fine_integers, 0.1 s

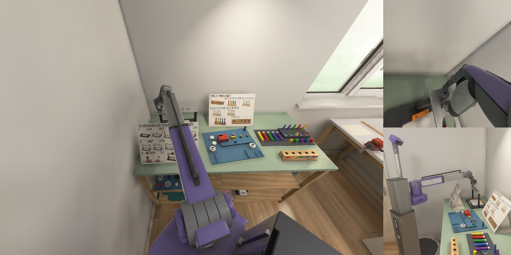R 786 -369 1047, 0 0 -100, 100 1 0, 7, tips 11 28 122, 20 64 123, 7 35 81, -8 30 73, -18 31 64. Base. Head -49 44. Camera 11 108 1667, 48 -54 -69, -75 -66 0
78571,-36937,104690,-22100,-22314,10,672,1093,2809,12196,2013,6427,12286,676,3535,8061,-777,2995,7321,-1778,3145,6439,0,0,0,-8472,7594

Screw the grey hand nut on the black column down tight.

78548,-36886,104686,-22087,-22343,23,0,1914,4276,11697,1833,4841,11872,675,3534,8051,-775,2998,7329,-1773,3149,6457,-19,-15,1,-8469,7594
